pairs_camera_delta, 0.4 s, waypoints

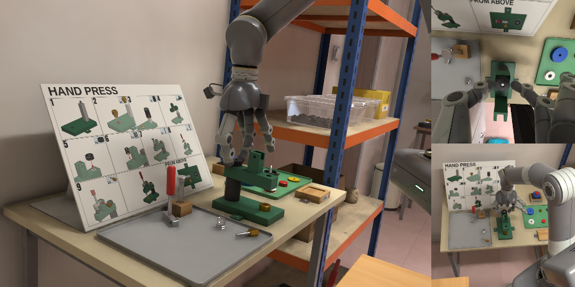R 48 28 919, -9 97 21, 57 -12 81, 34, tips 0 -31 176, 30 116 164, 0 27 178, -30 119 162. Camera 343, 9 -97 -21

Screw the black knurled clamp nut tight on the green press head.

position x=-2 y=+0 z=+0 rotation rx=+4.0 ry=-41.5 rz=-8.9 grip=-19 thumb thumb_x=+0 thumb_y=+5 thumb_z=+0 index index_x=+0 index_y=+9 index_z=-8 middle middle_x=+0 middle_y=-6 middle_z=+0 ring ring_x=+0 ring_y=+6 ring_z=-5
